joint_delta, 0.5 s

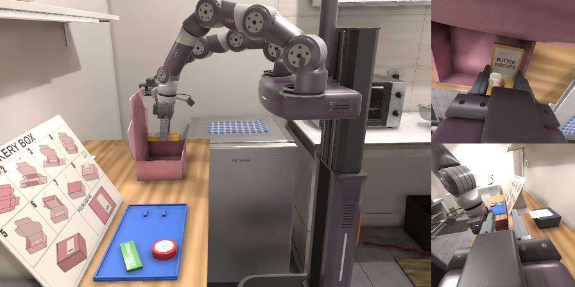R joints 19 78 11 45 -102 -103 45, 574 -145 1149, 3 100 1, 100 -3 0, 39. L joints -30 57 9 78 -7 30 36, 503 -55 1008, 12 0 -99, 0 -100 0, 54. Torso joints 887. Base. Camera 328 1149 1378, -1 -95 -32, -100 2 -1

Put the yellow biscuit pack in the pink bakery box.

R500499501501500500499500 L500609510420489462517491 B500500500
